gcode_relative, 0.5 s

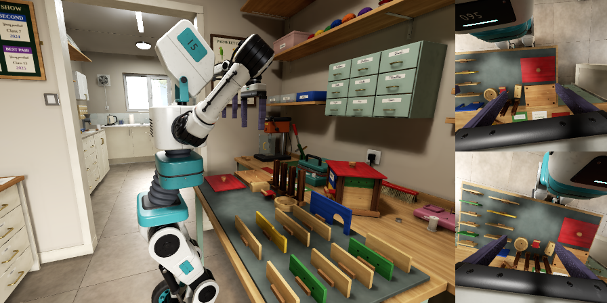R 326 -182 1175, 0 0 -100, 0 100 0, 128. L 354 116 1210, 0 0 -100, 0 100 0, 128. Base. Camera -127 -932 1240, 40 89 -20, 91 -41 0

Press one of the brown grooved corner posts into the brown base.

T1 G91 G1 X30.9 Y17.7 Z-12.3 A0.1 B0.0 C-11.7 S88.0
T2 G91 G1 X8.1 Y28.8 Z-3.3 A-4.6 B0.7 C-10.5 S128.0
